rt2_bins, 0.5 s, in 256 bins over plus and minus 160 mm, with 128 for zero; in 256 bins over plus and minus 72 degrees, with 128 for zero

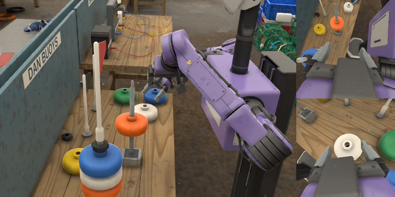R 306 -516 122, 64 43 -63, 55 -83 0, 94. L 353 161 546, -2 -63 -78, -100 3 0, 94. Base. Camera 541 1134 1027, -12 -87 -48, -99 12 3

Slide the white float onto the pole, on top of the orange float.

0 128 126 125 128 128 127 76 128 128 128 128 128 128 0 128 128 128
